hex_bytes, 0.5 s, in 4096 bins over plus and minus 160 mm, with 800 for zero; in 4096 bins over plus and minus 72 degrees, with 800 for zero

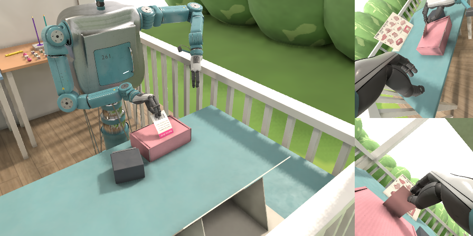R -100 710 1114, 51 61 -61, 43 -79 -44, 0, tips 15 42 122, 21 51 124, 3 50 124. L 76 685 1377, 0 100 0, -5 -1 100, 40, tips 15 -19 124, 21 -75 125, 4 -74 125. Base. Camera 1628, -1 55 84, 100 2 0

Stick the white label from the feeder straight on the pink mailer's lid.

8235D883E800800800FFF80080080080080080080080080080080080080080080094D800800800800800800800800800800800800
